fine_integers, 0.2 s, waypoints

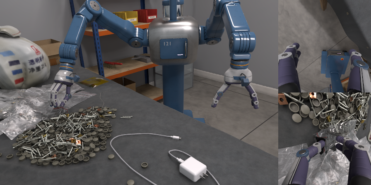R 643 -495 46, 48 -12 -87, 82 -30 50, 28, tips 0 -7 147, 12 38 147, -12 38 147. L 659 225 54, 0 0 -100, 0 -100 0, 126, tips 0 75 145, 12 -74 147, -12 -74 147. Camera 1449 -13 450, -91 -15 -40, -13 99 -7
64298,-49534,4620,22097,15635,4666,2809,0,-719,14667,1151,3790,14659,-1152,3809,14680,65940,22548,5365,-31408,-18,56,12610,0,7515,14544,1152,-7409,14653,-1152,-7409,14653

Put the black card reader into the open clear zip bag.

64664,-49512,4490,21905,15549,4824,2821,0,-832,14672,1152,3828,14688,-1151,3830,14687,65914,22539,5388,-31406,-19,16,12610,0,7515,14544,1151,-7409,14653,-1152,-7409,14653
